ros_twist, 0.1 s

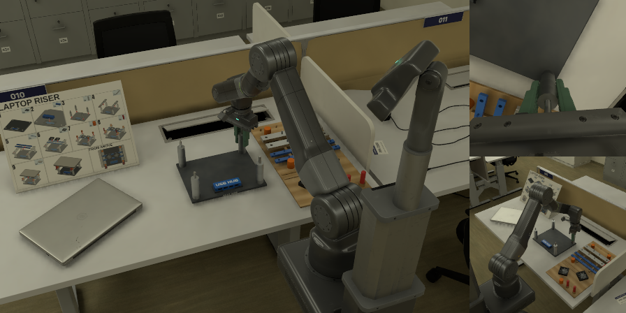R 663 57 61, 0 0 -100, 87 49 0, 25. Base. Camera -843 581 1213, 75 -25 -61, -33 -94 -2

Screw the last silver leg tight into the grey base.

twist: {linear: {x: 0.000, y: 0.000, z: 0.000}, angular: {x: 0.00, y: 0.00, z: -2.12}}
gripper: {position: 0.015}
cmd_vel: {linear: {x: 0.000, y: 0.000}, angular: {z: 0.00}}
